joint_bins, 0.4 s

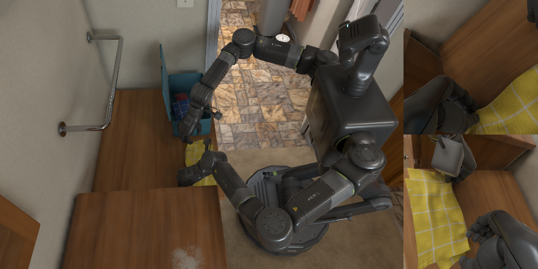R joints 100 25 -102 84 87 -59 17, 551 -52 97, -19 -20 -96, 68 68 -28, 34, tips 15 22 124, 21 71 125, 4 71 125, -12 72 122, -28 74 109. L joints 84 35 -95 96 45 -67 75, 571 134 30, -7 -1 -100, -100 -5 7, 0, tips 14 -37 125, 22 -51 126, 3 -49 126, -13 -47 122, -28 -49 109. Torso joints 197. Base. Camera 544 628 1021, -2 -60 -80, -100 -1 3

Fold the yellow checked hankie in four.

119 148 136 156 131 146 84 90 128 128 128 128 128 128 128 128 128 128 128 128 128 128 128 128 128 128 128 128 128 128 0 128 128 128 128 128 128 128 128 128 128 128 128 128 128 128 128 128 128 128
